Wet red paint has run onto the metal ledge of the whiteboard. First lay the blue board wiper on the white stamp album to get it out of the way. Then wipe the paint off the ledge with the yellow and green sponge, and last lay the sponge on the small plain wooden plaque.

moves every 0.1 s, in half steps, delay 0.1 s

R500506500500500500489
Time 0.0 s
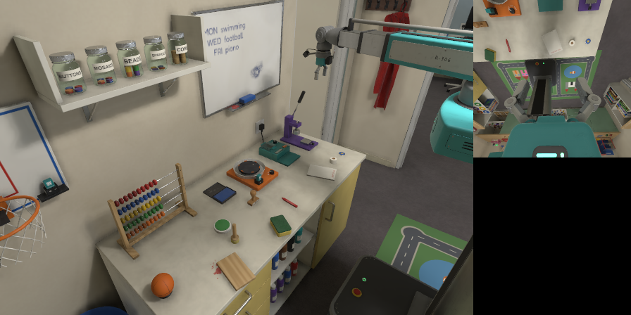C533 R593606583500600500567500574070e606558562

R486506501500506502500
R464506504500514502500
R441506509500522504500
R425506512500528506500
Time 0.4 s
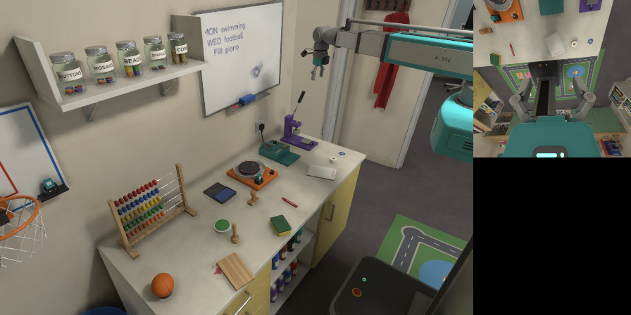C533 R588606584499600500572501569059e603558562

R415506512502532506500
R413504512502534506500
R413504512502534506500
R415504514502534508500
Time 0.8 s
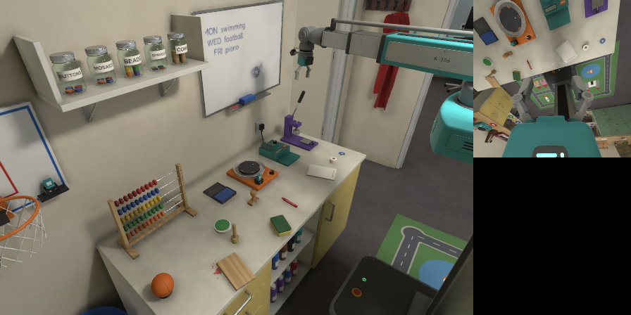C533 R570606587495600502587504549059e589558565

R415504514502534508500
R413504512502534506500
R413504512504534506500
R413504512504532506500
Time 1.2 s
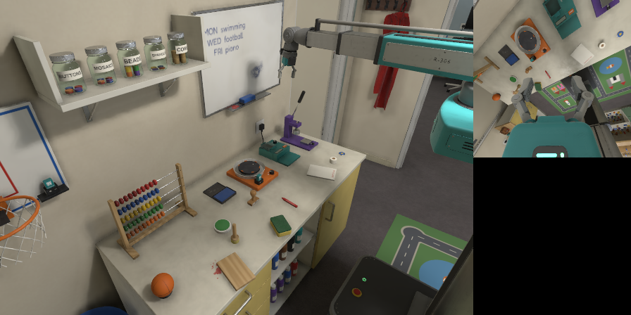C533 R551606590491599505596508525059e573558568

R417504512504532506500
R415504514504534506500
R415504514506534504500
R413504514506534504500
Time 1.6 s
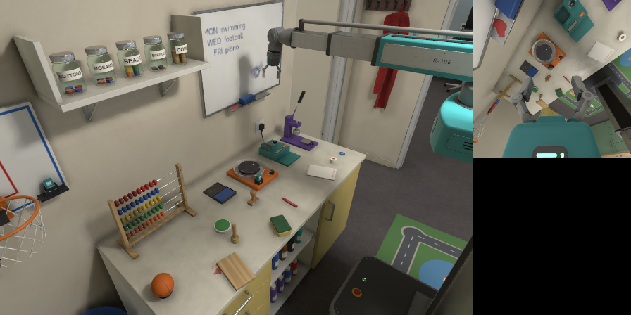C533 R532605593489599511599511500059e557558569

R415504512506534504500
R415504512506534504500
R415502512506534504500
R415502514506534504500
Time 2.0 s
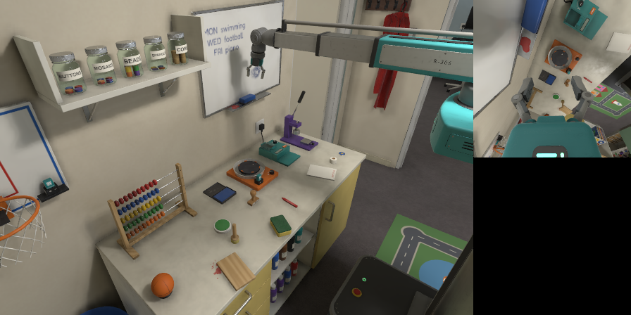C533 R513605595490598518596514475059e539558570

R427504510504528504500
R444504507504522502500
R468504504504514502500
R488504501
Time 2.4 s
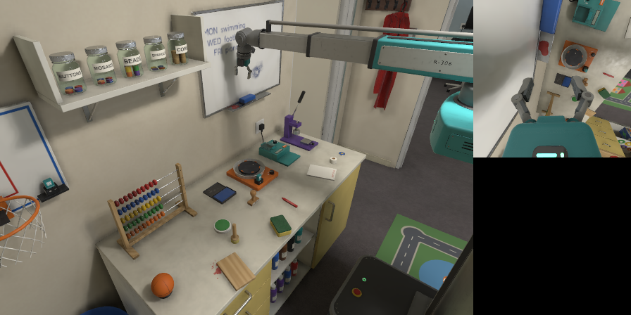C533 R498605598492597523589517457059e523558571

R500504500500500500500
hold
R500506500
R500508500
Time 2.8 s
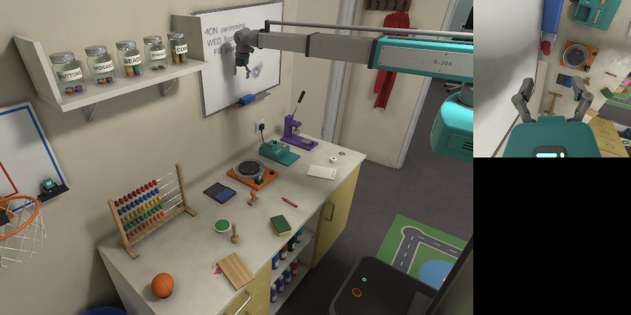C533 R498605598492597523588517456059e521558571

R502518500e502512500
R500530500e502526500
R500542500e500536500
R500552500e500542502
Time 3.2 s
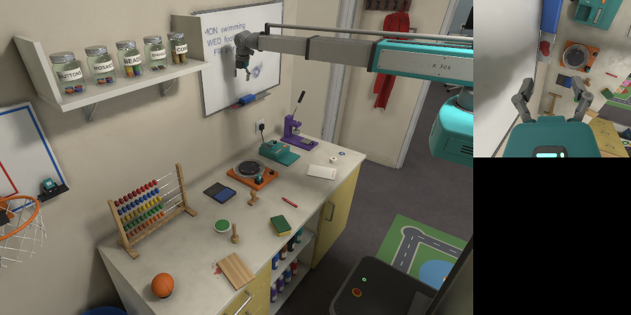C533 R498608598492597523588517456059e521561571

R500562500e500544504
R500562500e500544504
R500562500e500544502
R500562498e500544500
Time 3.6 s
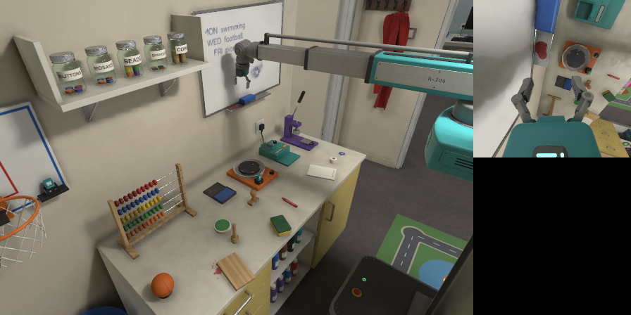C533 R498618598493597522588517456059e521570572

R500560498e500544500
R500562500e500544500
R500560500e500544500
R502562500e500544500
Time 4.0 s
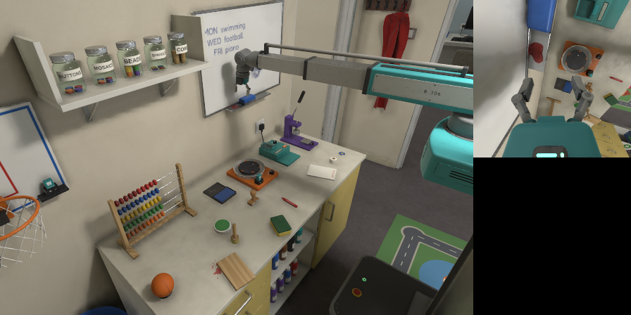C533 R498628598493597522588517456059e521580572

R502560500e502544500
R500560500e500544500
R500562500e500544500
R500560500e500544500
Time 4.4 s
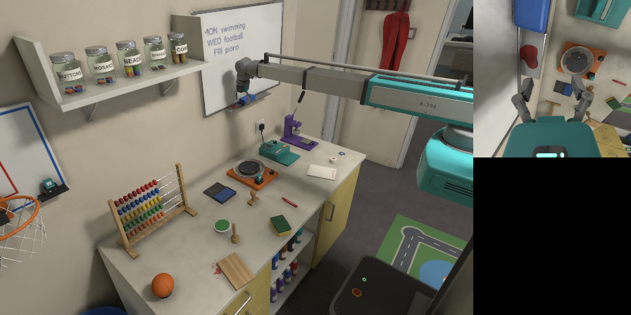C533 R498638598493597522588517456059e521590572

R500554500e502544498
R500542500e502538496
R500526498e502520496
hold
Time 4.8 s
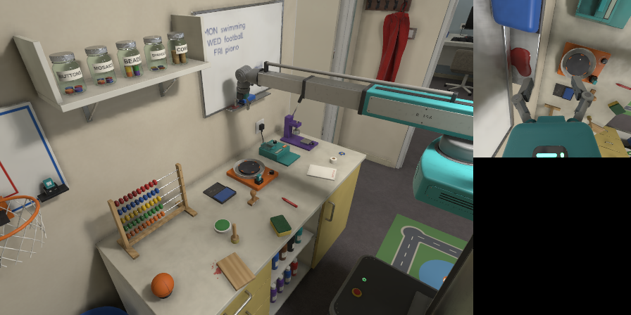C533 R498647598492597523588517457059e521600571

hold
hold
hold
R505504518
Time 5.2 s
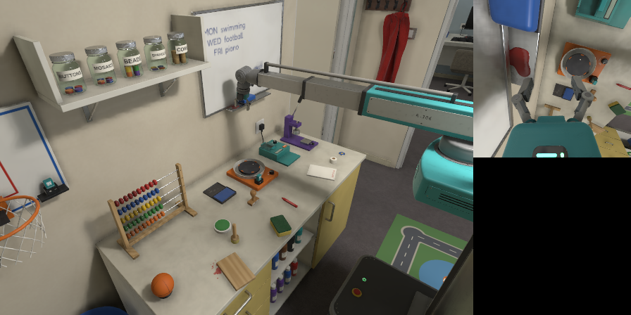C533 R498647598492597523588517457059e521601571

R508504536
R510506545
R510506545
R512506543
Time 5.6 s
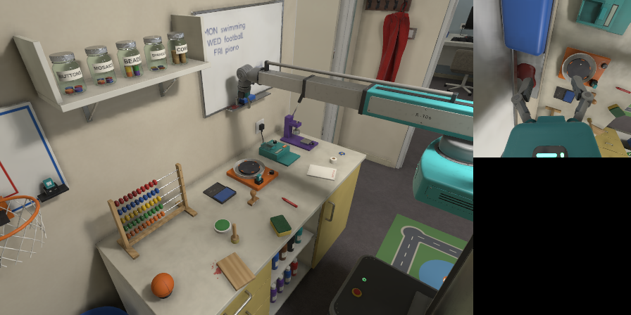C533 R499647605492597523588517456059e522600577

R512506541
R513506531
R515506521
R519506511
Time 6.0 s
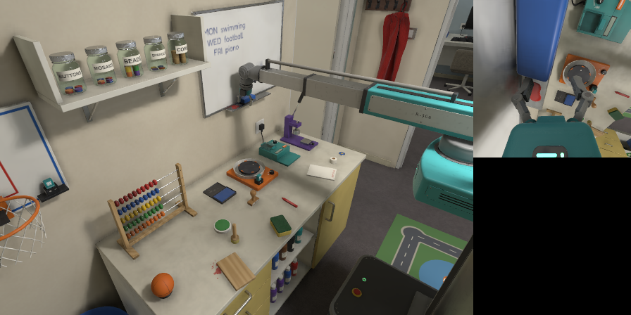C533 R502647613492597523588517456059e524600585

R522506505
R522504503
R522504503
R522506501
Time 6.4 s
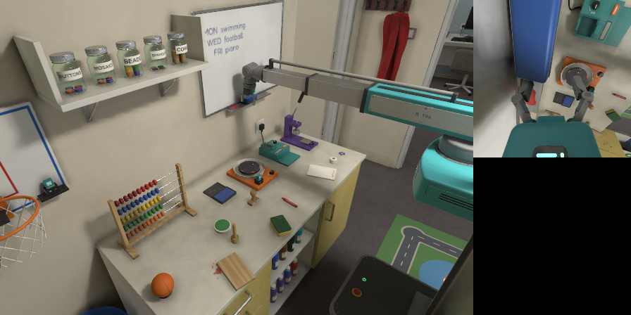C533 R507647615492597523588517457059e528600586

R522506501
R522506503500498500500
R522504505
R522504503500500500500
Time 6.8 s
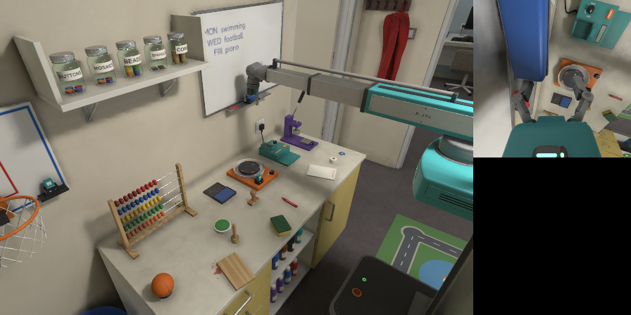C533 R512647615492597523589517457059e533601586

R520506501
R512506501
hold
hold
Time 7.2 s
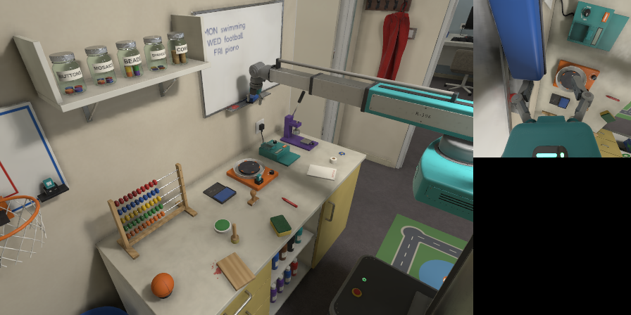C533 R515647615492597523589518457059e536601587

R484506499498504496500
R468506498496506492500
R460508504496504492500
R467508512496502492500
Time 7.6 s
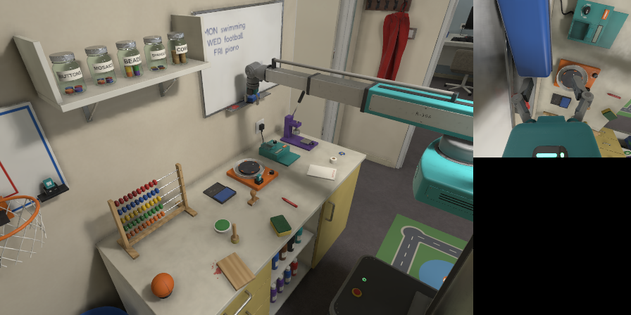C533 R510647615496598522588513455059e532600587

R485506517496502494500
R499506518498500496500
R511504523
R519504527
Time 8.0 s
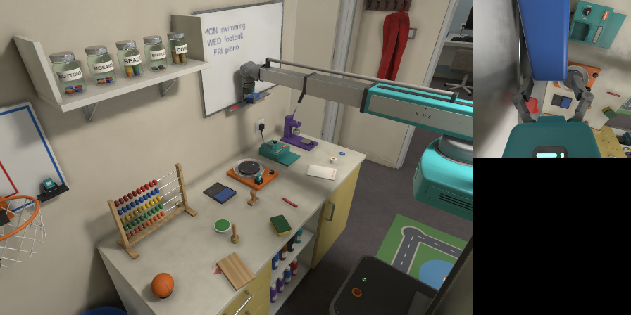C533 R508648619500598520588509454059e525600592

R519506529
R517506525
R509506514
hold
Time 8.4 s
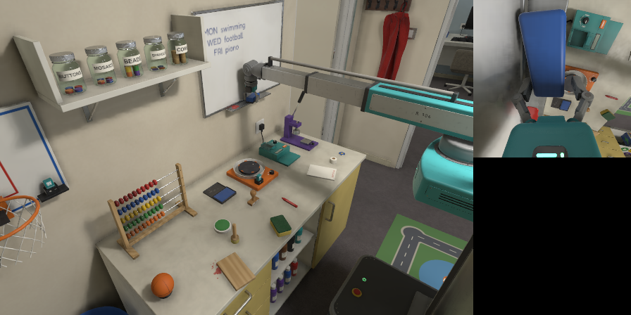C533 R511648625500598520588509454059e529600597

hold
hold
R502506500500500500473
hold
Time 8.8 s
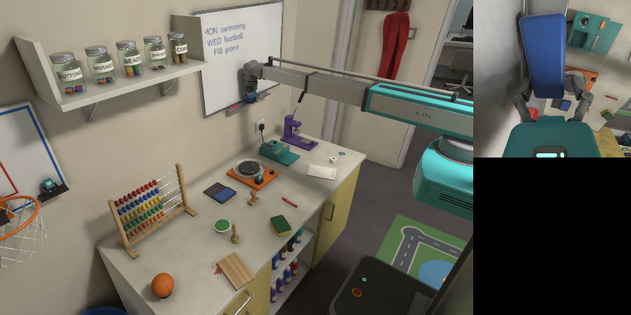C533 R511648625500598520588509454059e529600598

hold
hold
hold
hold
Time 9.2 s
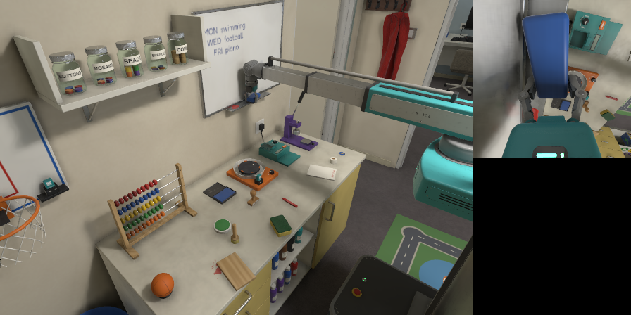C533 R512648625500598520588509454046e529600598

hold
hold
hold
hold
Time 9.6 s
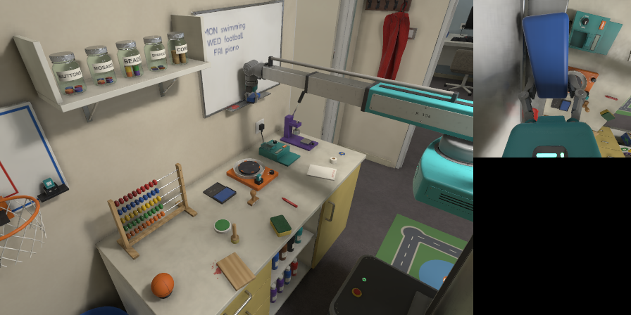C533 R512648625500598520588509454045e529600598

R500502500
R500492500e498486500
R500484498e498478500
R500486498e498482500
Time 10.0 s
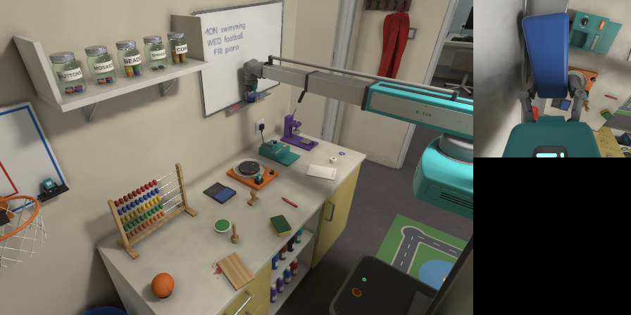C533 R511646625500598520588509454045e529599598

hold
hold
hold
hold
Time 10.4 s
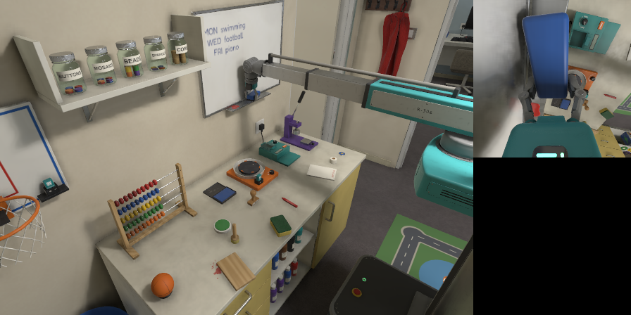C533 R511644625500598520588509454045e529597598

R523504487500494500500
R545506472500486500500
R568504459500480500500
R578504454500478500500
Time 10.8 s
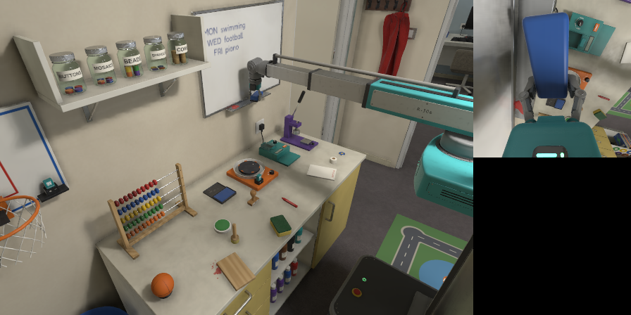C533 R518644621499598520591509460045e534597595

R583506450500476500500
R583506448498474498500
R585504448498474498500
R585504450500476500500
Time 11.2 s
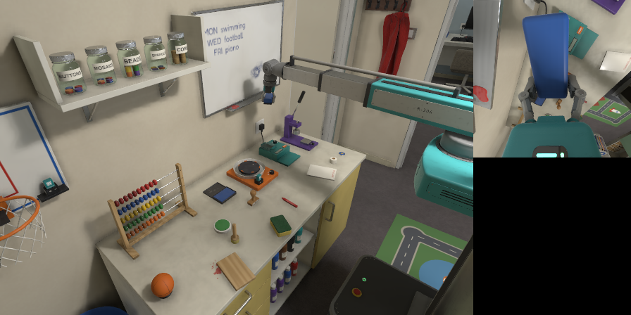C533 R536644610496598519597508478045e552597584

R583506450500476500500
R583506450500474498500
R583506450500474498500
R585506448500476500500
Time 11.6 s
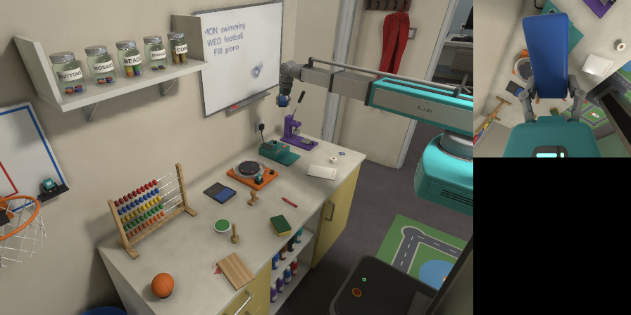C533 R554644599493598518600508497045e572597572

R585506450500476500500
R585506450500474500500
R583506450498474498500
R585506448498476498500
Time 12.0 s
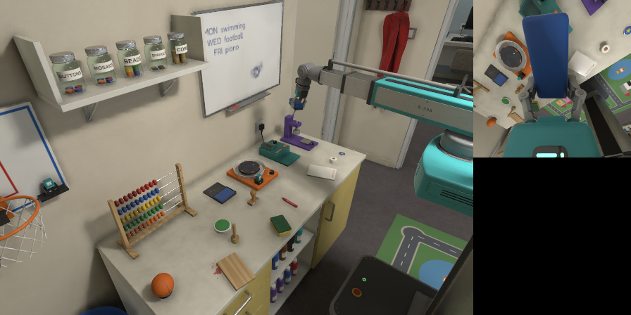C533 R573644587489598516598508517045e591597561

R583504450500476500500
R585504450500476500500
R583506448500474498500
R583506450500474498500
